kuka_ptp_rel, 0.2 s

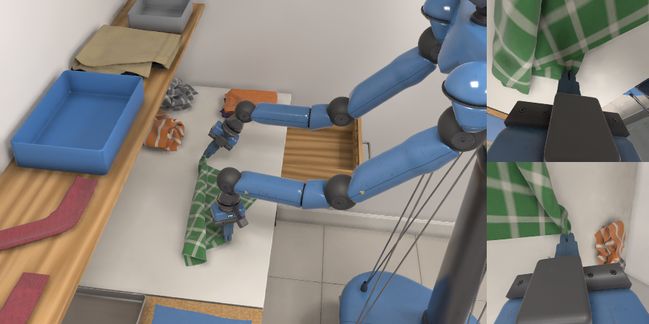R joints 3 37 52 6 -53 -91, 774 -237 818, 58 5 -81, 81 -10 58, 2. L joints -9 38 52 0 -88 -56, 652 130 786, 4 0 -100, -90 -43 -3, 2. Torso joints 646. Base. Camera 459 1408 2083, 9 -78 -62, -99 -13 2

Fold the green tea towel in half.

R: PTP_REL {A1 -0.13, A2 -1.13, A3 4.74, A4 -0.21, A5 -3.95, A6 -0.51}
R: GRIP(0.0)
L: PTP_REL {A1 0.00, A2 -2.64, A3 8.29, A4 -0.53, A5 -3.16, A6 -1.94}
L: GRIP(0.0)
